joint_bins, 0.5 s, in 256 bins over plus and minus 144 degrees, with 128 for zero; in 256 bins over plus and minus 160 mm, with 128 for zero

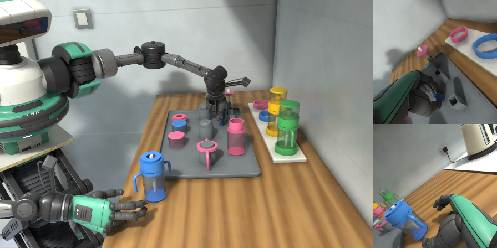R joints 67 48 -77 105 -136 10 -81, 547 27 46, -2 94 -34, 100 3 0, 74, tips 15 2 124, 24 91 125, 6 91 125, -10 40 66, -22 39 60. L joints 108 81 -104 90 65 -110 134, 413 573 35, 1 0 -100, 61 -79 0, 12, tips 15 -33 125, 24 -62 125, 6 -59 126, -10 -41 66, -22 -39 59. Torso joints 199. Base. Camera 1083 -321 516, -63 66 -41, 74 67 -5

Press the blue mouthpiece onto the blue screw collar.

128 128 128 128 128 128 128 197 128 128 128 128 128 128 128 128 128 128 128 128 128 128 128 129 128 130 129 128 125 127 0 128 123 126 128 131 127 128 130 127 128 128 125 128 127 124 128 128 128 128
